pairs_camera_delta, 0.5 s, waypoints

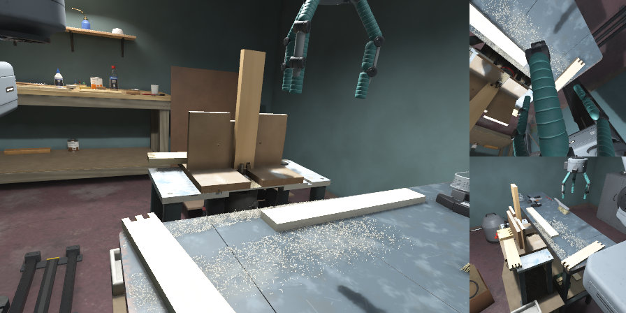R 122 -97 431, -8 96 27, 42 28 -86, 127. Camera 265, 8 -96 -27

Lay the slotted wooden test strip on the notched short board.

position x=-132 y=-35 z=+146 rotation rx=+2.2 ry=-24.3 rz=-6.8 grip=-9
